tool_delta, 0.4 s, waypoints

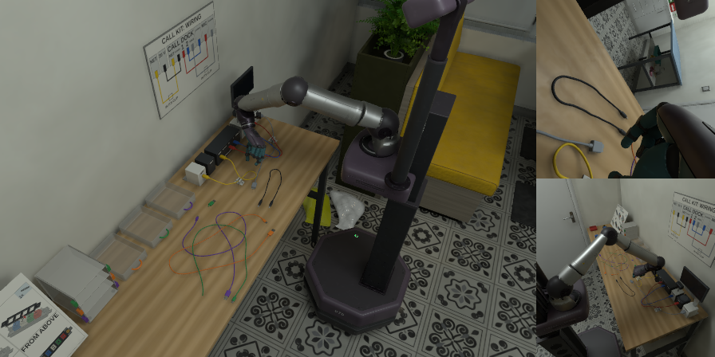R -62 1194 1269, -29 87 -41, 80 -2 -60, 18, tips 15 24 124, 15 70 125, 6 44 74, -10 40 66, -21 39 59. Base. Camera 2112, 0 72 70, 100 0 0

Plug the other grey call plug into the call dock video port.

R487539555477501462499t500500500i500500500m500500500r500500500l499500500 B500500500
